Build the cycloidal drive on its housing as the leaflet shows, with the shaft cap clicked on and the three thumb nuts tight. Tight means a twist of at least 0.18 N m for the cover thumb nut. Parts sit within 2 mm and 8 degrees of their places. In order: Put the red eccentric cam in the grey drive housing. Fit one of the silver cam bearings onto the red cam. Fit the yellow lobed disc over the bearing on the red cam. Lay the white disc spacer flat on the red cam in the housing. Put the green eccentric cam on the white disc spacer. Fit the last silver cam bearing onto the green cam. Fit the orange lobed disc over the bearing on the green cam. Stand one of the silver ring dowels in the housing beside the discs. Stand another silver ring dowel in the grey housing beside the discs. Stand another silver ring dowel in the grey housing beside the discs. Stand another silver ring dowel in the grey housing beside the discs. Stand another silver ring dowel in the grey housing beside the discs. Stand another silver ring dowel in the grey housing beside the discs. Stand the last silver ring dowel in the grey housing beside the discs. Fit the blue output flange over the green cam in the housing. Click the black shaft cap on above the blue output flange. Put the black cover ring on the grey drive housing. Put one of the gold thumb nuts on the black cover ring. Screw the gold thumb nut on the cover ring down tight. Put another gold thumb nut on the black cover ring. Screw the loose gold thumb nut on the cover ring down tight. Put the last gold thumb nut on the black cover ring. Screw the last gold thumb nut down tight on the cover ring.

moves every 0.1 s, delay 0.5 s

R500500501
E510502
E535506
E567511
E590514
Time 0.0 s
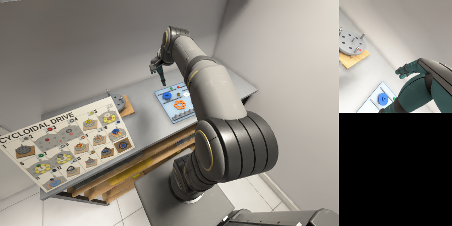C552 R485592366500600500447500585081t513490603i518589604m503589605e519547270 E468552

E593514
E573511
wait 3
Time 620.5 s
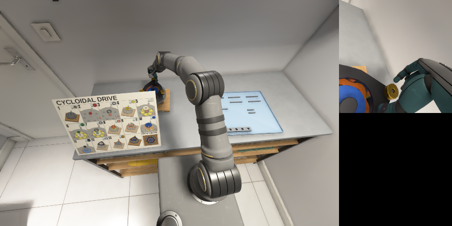C557 R478641403500600500441500581030t513510604i512569605m506537562e526570316 E494557

R501499500500511500500i500496500
R501499500500515500500t500504500i500496500
R500500500500517500500t500504500i500496500
R500500500500518500500t500504500i500501500
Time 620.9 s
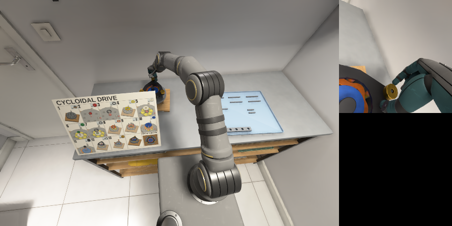C557 R478641403500600500441499581021t513516604i512562605m506537562e526570316 E494557

R501499500500518500500t500501500i500501500
R501499500500518500500t501511497i502487496m500500499
R501499500500518500500t502524491i504474490m500500497
R501499500500518500500t504533485i506467484
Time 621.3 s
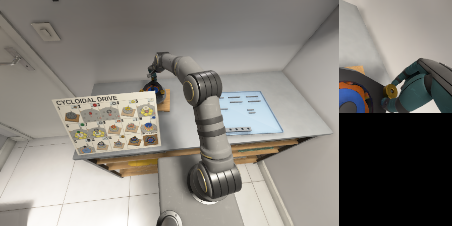C557 R478641403500600500449500586015t513520604i512558605m506537562e524569314 E494557

R500499499500517500500m500500497
R499498499500512500500m500500497
Rt506531485
Rt508531485m500500497
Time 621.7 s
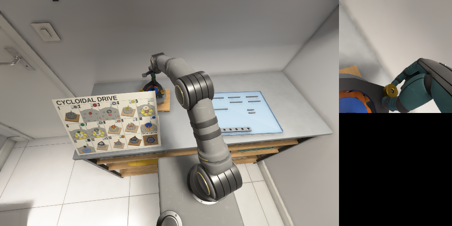C557 R478641403500600500467500594012t513522604i513557605m506537562e518568311 E494557

hold
hold
R501498500501506500500t510531485m500500498
R501498500501511500500
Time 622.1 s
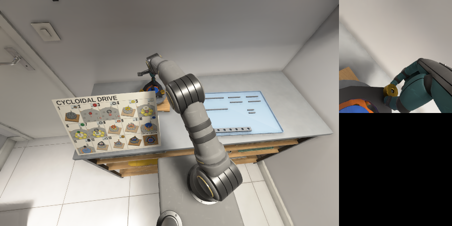C557 R478641403500600500485500599009t510524604i514555605m506537558e512569308 E494557

R501498500500516500500
R501498500500517500500m500501498
R502498500500513500500
hold
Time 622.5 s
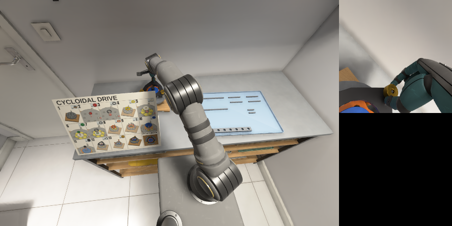C557 R478641403500600500487500599009t509524604i514555605m506537556e511569308 E494557

Rt513532484
hold
Rt514532484
hold
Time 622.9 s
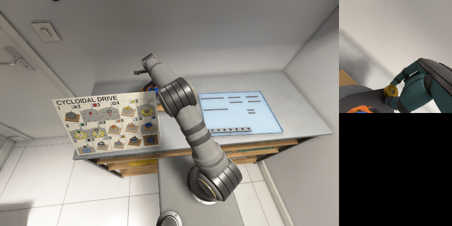C557 R478641403500600500503500600009t508525603i515554605m506538553e507570307 E494557

Rt508517495i501484494
Rt499500500i500499500
Rt500499500i500501500
Rt501499500i500502500
Rt501499500i500502500
Rt500498500i500502500
Rt502492500i499506500m500499504
Rt504494500i498506500m500498506
